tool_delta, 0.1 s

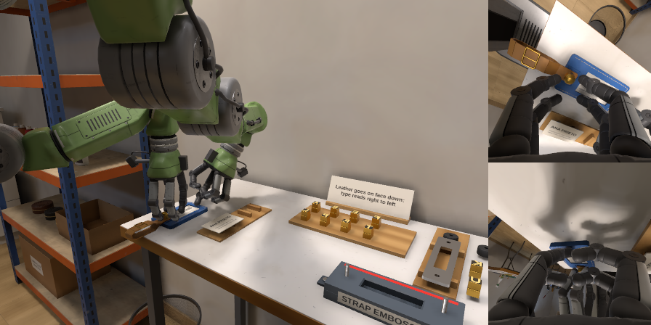R -121 314 769, -54 81 -22, 57 16 -80, 0, tips 0 -1 147, 18 11 109, -18 11 108, -18 -11 109. L -175 304 681, 2 100 2, 14 -2 99, 26, tips 19 21 147, 18 -21 147, -18 -20 147, -18 20 146. Base. Camera 336, 0 27 96, 100 1 0

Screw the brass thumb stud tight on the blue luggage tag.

R505503508499501500508t508488507i500500500m500500500r500500501 L501509501500500444499t500501500i500500500m500500500r500501500 B500500500
